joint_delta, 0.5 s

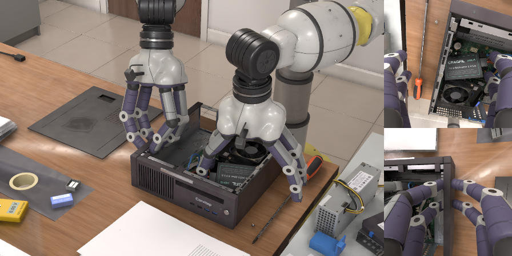R joints 78 -13 -59 28 55 -73 122, 998 122 81, 30 22 -93, 11 -98 -19, 10, tips 29 -18 233, 29 18 232, -29 21 233, -29 -7 233. L joints 81 18 -74 38 -106 97 -54, 940 376 61, -9 3 -100, 31 -95 -5, 202, tips 29 116 235, 29 -115 234, -29 -116 235, -29 115 235. Torso joints 590. Camera 1924 924 930, -67 -50 -55, -61 79 2

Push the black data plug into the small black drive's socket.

R495510503520500501512490t500535480i501462481m501464482r501524489 L492512504522503494509499t500500499i500500500m500500500r500500500
